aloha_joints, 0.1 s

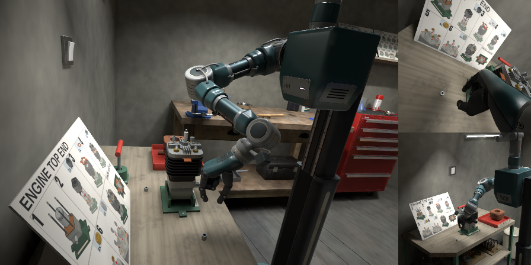R joints 69 -3 -112 104 -144 101 -49, 371 142 909, -1 0 -100, 96 -29 -1, 12, tips 15 28 125, 15 66 125, 6 43 74, -10 40 66, -22 39 59. Torso joints 818. Base. Camera 574 645 1265, -26 -92 -30, -97 23 12
[1.206, -0.044, -1.954, 1.816, -2.506, 1.759, -0.853, 0.13, 0.015, 0.028, 0.125, 0.015, 0.066, 0.125, 0.006, 0.043, 0.074, -0.010, 0.040, 0.066, -0.022, 0.039, 0.059, 0.818, 0.000, 0.000, 0.000]

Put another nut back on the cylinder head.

[1.066, -0.036, -1.932, 1.667, -2.688, 1.644, -1.034, 0.13, 0.015, 0.028, 0.125, 0.015, 0.065, 0.126, 0.006, 0.043, 0.074, -0.010, 0.040, 0.066, -0.021, 0.039, 0.059, 0.817, 0.000, 0.000, 0.000]
